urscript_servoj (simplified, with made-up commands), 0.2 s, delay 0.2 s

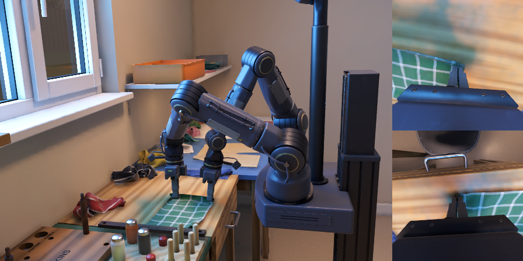R joints -68 59 -33 114 23 23 24, 346 41 780, 12 0 -99, 0 100 0, 3. L joints -3 60 27 90 -55 59 -117, 482 36 781, -1 6 -100, 4 -100 -6, 2. Torso joints 466. Base. Camera 41 1355 1353, 25 -94 -23, -97 -25 -4
right: servoj([-1.1827, 1.0297, -0.5723, 1.9943, 0.4010, 0.4077, 0.4143])
right: rq_move(249)
left: servoj([-0.0567, 1.0461, 0.4651, 1.5731, -0.9645, 1.0265, -2.0490])
left: rq_move(250)
set_torso([0.466])
set_base([0.000, 0.000, 0.0000])

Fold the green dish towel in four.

right: servoj([-1.2236, 1.0028, -0.6040, 1.9782, 0.3845, 0.4675, 0.4371])
right: rq_move(242)
left: servoj([-0.0218, 1.0104, 0.4933, 1.5788, -0.9224, 1.0418, -2.0862])
left: rq_move(255)
set_base([0.000, 0.000, -0.0002])
